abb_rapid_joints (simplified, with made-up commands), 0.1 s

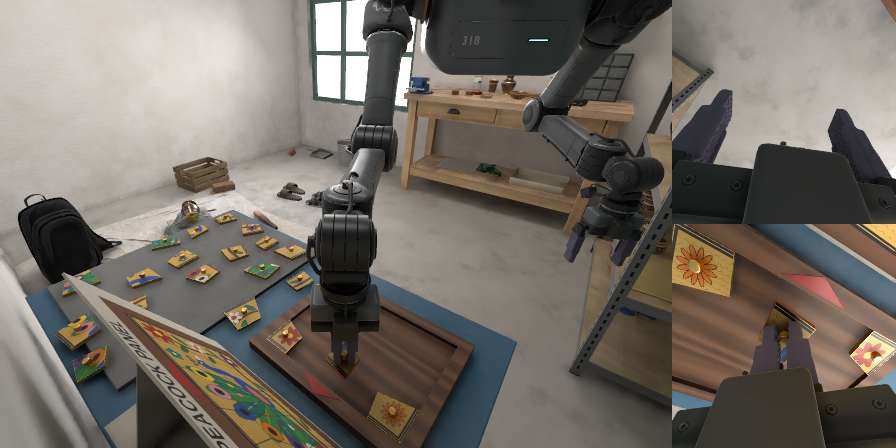R joints 24 2 6 68 -11 -93 -3, 565 -281 71, -1 0 -100, 15 -99 0, 11. L joints -40 -4 3 127 15 -87 -20, 199 276 52, 0 0 -100, 0 -100 0, 94. Torso joints 489. Base. Camera 901 -246 496, -86 -12 -49, -14 99 0
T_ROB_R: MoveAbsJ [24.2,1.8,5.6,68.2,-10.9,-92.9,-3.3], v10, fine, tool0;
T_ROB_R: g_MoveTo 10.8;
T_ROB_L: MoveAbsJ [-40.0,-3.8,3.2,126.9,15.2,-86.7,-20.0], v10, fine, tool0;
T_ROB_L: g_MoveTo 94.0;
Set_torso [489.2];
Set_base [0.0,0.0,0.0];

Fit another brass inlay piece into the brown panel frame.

T_ROB_R: MoveAbsJ [28.4,1.3,2.8,60.9,-12.5,-89.4,-5.5], v300, fine, tool0;
T_ROB_R: g_MoveTo 0.0;
T_ROB_L: MoveAbsJ [-40.1,-3.9,3.2,127.0,15.2,-86.6,-20.1], v10, fine, tool0;
Set_base [0.0,-0.2,0.0];
